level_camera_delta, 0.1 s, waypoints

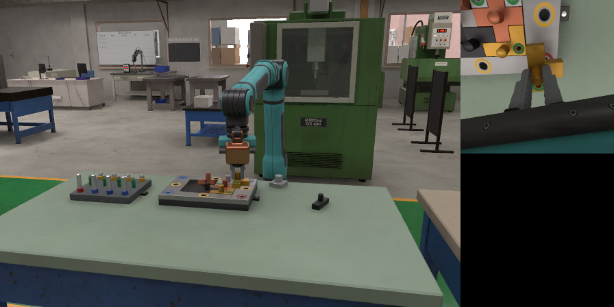R 18 375 1159, 0 100 0, 100 0 -1, 16. Camera 1331, 0 26 97, 100 1 0

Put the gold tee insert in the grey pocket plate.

R441498530500501500495
